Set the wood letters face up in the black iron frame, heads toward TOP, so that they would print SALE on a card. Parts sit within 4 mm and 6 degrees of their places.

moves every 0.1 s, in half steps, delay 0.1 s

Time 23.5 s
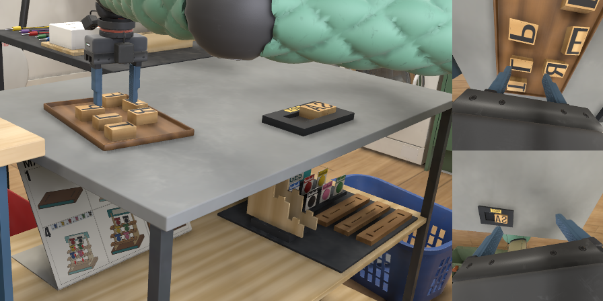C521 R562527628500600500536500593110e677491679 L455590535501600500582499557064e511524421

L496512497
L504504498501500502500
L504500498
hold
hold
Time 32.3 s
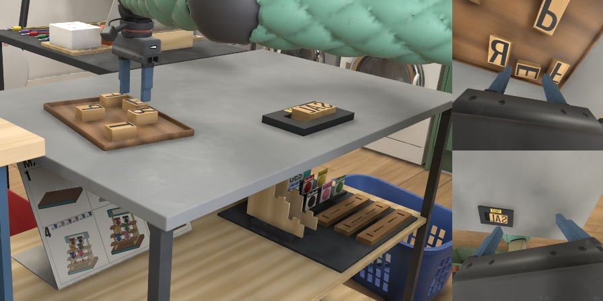C521 R562527628500600500536500593110e677490679 L463594563500600500430500572064e510524445

hold
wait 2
L501508497
L501520497500502500500
L501522497
L501512497
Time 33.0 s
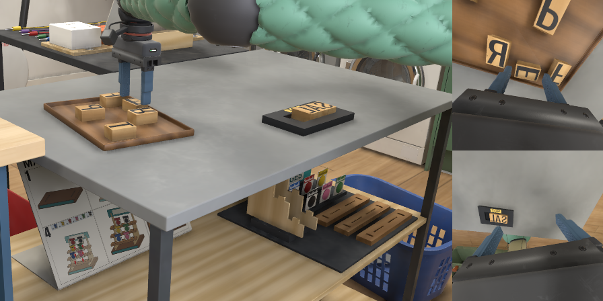C521 R562527628500600500536500593110e677490679 L463596563500600500431500572064e510525446

L503504496
hold
hold
L501496497500500500482
hold
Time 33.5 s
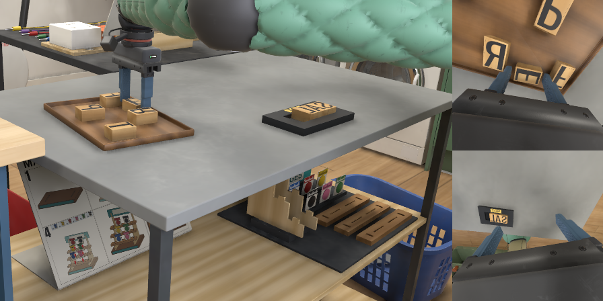C521 R562527628500600500536500593110e677490679 L463598563500600500431500572064e510527446

hold
L502496499
hold
hold
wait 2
L501488497500500500490e503498514
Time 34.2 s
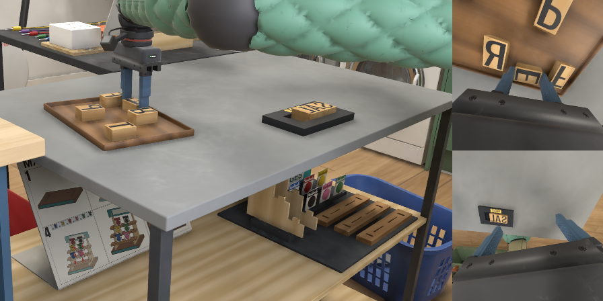C521 R562528628500600500536500593110e677490679 L463598563500600500431500572050e510526446

L501476497
L504454498500502500500
L510442497500508500500
L528436497502526499500
L548444497502546499500
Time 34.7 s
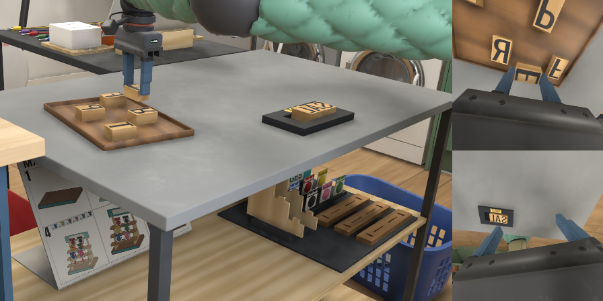C521 R562528628500600500536500593110e677490679 L464589563500600500434500576050e510522445

L570468499500568500500
L586486500500586500500
L594494498500594500500
L594496498500596500500
L597496498499596498500
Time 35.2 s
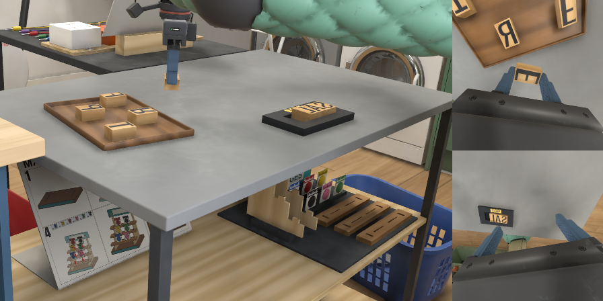C521 R562528628500600500536500593110e677490679 L484583563499600500500500600050e510518439

L595498499499594498500e500502504
L597498498499594498500
L594496498499594498500
L597496498501596497500
L594498498502594499500
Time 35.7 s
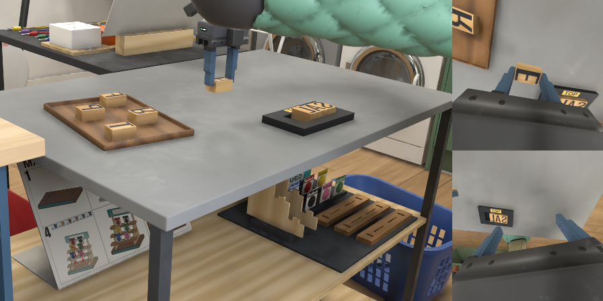C521 R562527628500600500536500593110e677490679 L509583563500600500577501564050e510518437

L596498497500596500500
L594496498500594500500
L592498499499592498500e500504521
L592502499499594498500
L589508498499590498500
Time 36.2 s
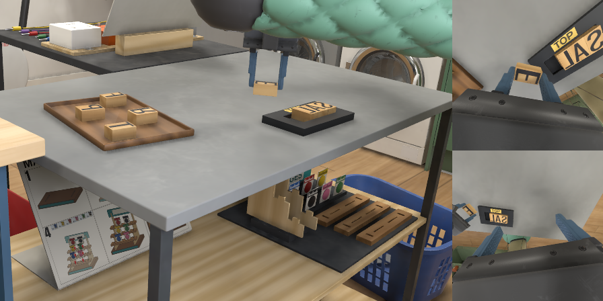C521 R562527628500600500536500593110e677490679 L534583563500600500598500481050e510519439

L580514498500578500500
L558520498502558499500
L537524496501536497500
L516520496499516498500
L506514499
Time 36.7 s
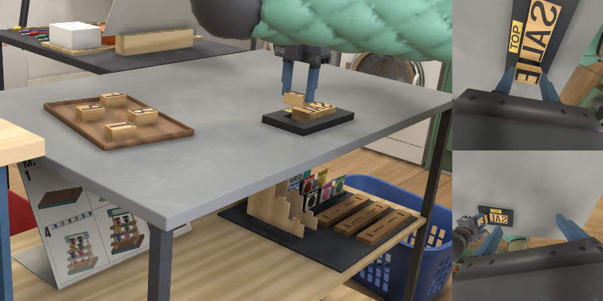C521 R562528628500600500536500593110e677490679 L550589563501600500574499433050e510522444

L502506499
hold
hold
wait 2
L502504499
L502508499
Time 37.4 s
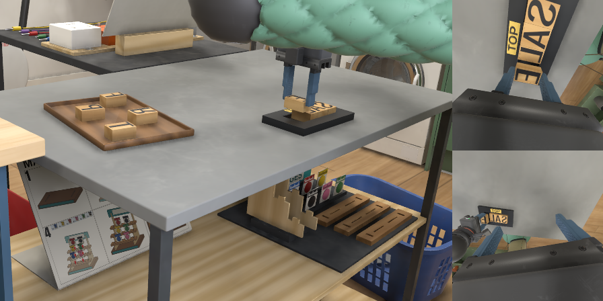C521 R562527628500600500536500593110e677490679 L550590563501600500574499432050e510523444

L502514499
L501514497
L503514496
L502510499501500502500
L502512499
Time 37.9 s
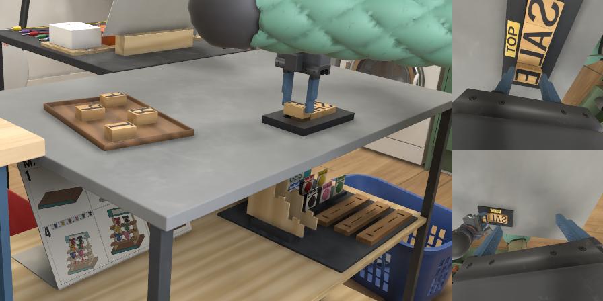C521 R562528628500600500536500593110e677490679 L550594564501600500574499432050e510526445

L502514499
L502512499
L501508497500500500514
hold
hold
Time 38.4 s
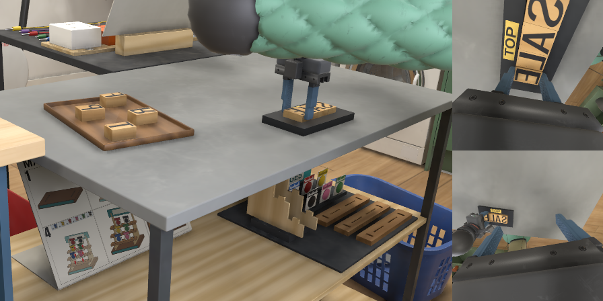C521 R562528628500600500536500593110e677490679 L550598564500600500574500432050e510528445

hold
L502498499
hold
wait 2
L501490497
L501480497e499492503
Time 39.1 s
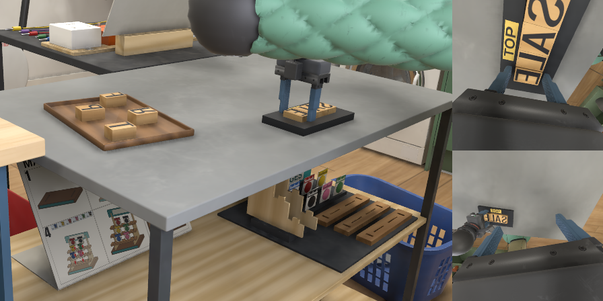C521 R562528628500600500536500593110e677490679 L551598564500600500574500432064e510528445

Re491496500 L502458495e500478500
L499438489e500468491
L493420474
L485408456
L481404440
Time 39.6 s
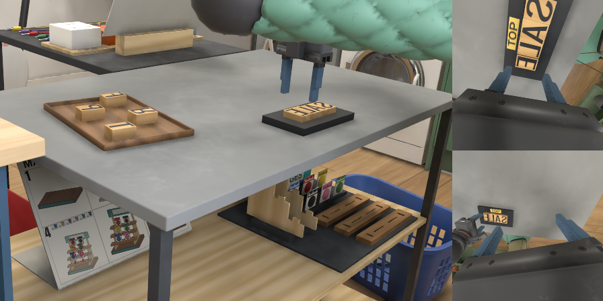C521 R562528628500600500536500593110e677490678 L549584560500600500574500432064e510521442

L479410430
L478416433
L481426440
L487450459e505480463
L494472476e502488478
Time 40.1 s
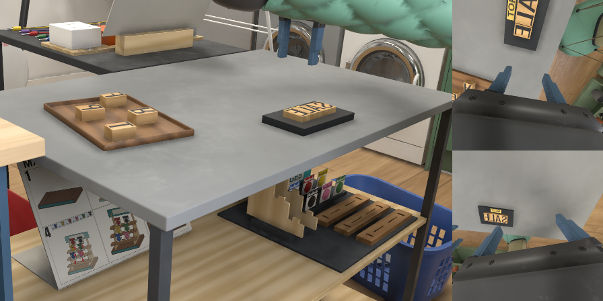C521 R562527628500600500536500593110e677490679 L544563544500600500574500432064e512510424

L499488489
hold
hold
hold
hold
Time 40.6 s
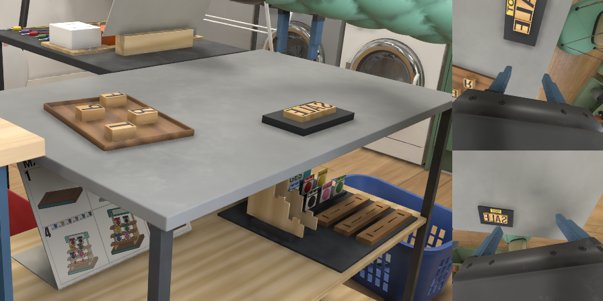C521 R562528628500600500536500593110e677490679 L543561543500600500574500432064e512508421

hold
hold
hold
hold
hold
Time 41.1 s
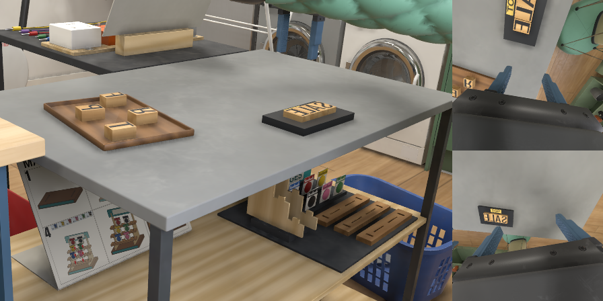C521 R562527628500600500536500593110e677490679 L543561543500600500574500432064e512508421

hold
